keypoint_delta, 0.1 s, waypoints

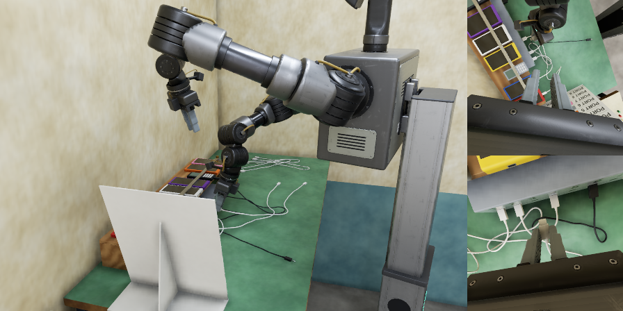R -55 641 1279, -28 96 9, 29 0 96, 15. L -126 310 1167, 26 95 18, 57 0 -82, 20. Base. Camera 732, 0 33 94, 100 0 0

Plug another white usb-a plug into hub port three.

R476535495503501515494501487 L501500500501501501500501500 B500500500
